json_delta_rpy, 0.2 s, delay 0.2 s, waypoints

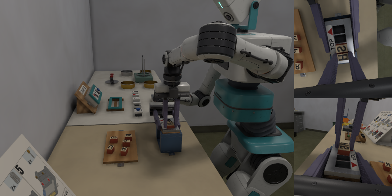R 364 107 88, -10 98 -17, 99 10 1, 70. L 361 136 111, 0 0 -100, -99 -10 0, 29. Base. Camera 456 997 505, 0 -95 -31, -100 0 0

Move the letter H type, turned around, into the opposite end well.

{"right": {"position": {"x": 0.6, "y": -0.8, "z": -1.2}, "rotation": {"roll": -1.3, "pitch": 0.2, "yaw": 0.2}, "grip": 0.63}, "left": {"position": {"x": 0.9, "y": 0.4, "z": -2.5}, "rotation": {"roll": -0.2, "pitch": 0.1, "yaw": 0.6}, "grip": 0.33}, "base": {"forward": -0.6, "left": 0.0, "turn_left": 0.0}}
